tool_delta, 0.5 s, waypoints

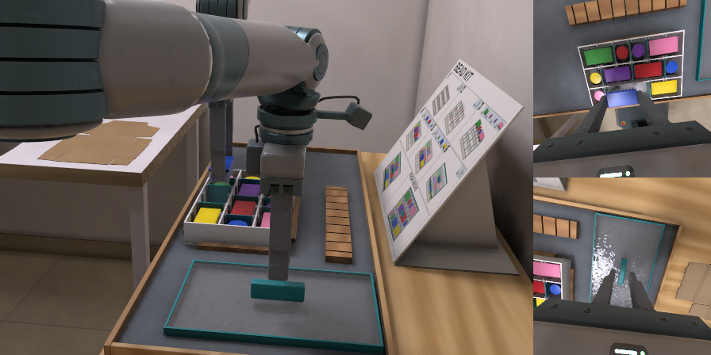R 30 365 665, 0 100 0, -8 0 -100, 32. L -67 339 983, 1 100 1, -9 1 -100, 69. Camera 1228, 1 35 94, 100 -4 0

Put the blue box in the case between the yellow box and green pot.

R500500500 L496537508498500500490
